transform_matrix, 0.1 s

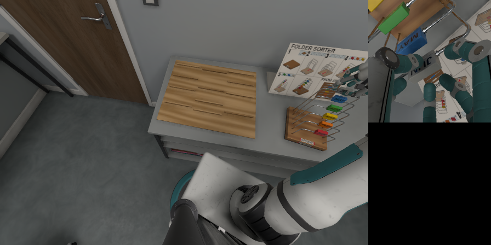R 689 -189 254, 21 3 -98, 96 15 22, 31, tips 0 -27 146, 41 -13 147, 13 18 147, -13 18 147, -41 -13 147. Base. Camera -4 216 765, 37 21 -90, 49 -87 0
matrix: -0.156 0.964 0.215 0.689 0.988 0.153 0.031 -0.189 -0.003 0.217 -0.976 0.254; gripper: 0.031; thumb: 0.000 -0.027 0.146; index: 0.041 -0.013 0.147; middle: 0.013 0.018 0.147; ring: -0.013 0.018 0.147; little: -0.041 -0.013 0.147
base: 0.000 0.000 0.000

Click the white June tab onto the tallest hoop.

matrix: -0.156 0.964 0.216 0.691 0.988 0.153 0.030 -0.189 -0.004 0.218 -0.976 0.255; index: 0.040 -0.013 0.147; little: -0.040 -0.013 0.147
